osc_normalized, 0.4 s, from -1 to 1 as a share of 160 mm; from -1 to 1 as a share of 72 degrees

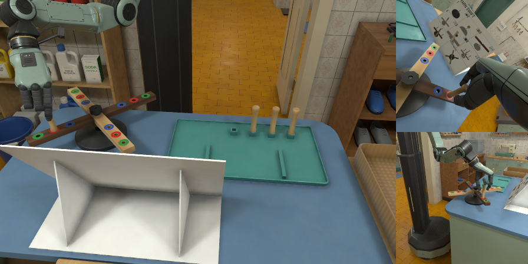R 579 -454 1003, 3 -8 -100, 98 17 2, 17, tips 20 31 149, 20 81 150, 8 53 87, -13 48 79. Camera 1379 -249 1480, -76 21 -61, 27 96 0

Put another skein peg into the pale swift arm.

[0.019, 0.099, 0.273, -0.004, 0.000, 0.010, 0.72, 0.000, 0.000, 0.000, 0.000, 0.000, 0.000, -0.002, 0.000, 0.013, 0.000, 0.000, 0.007]
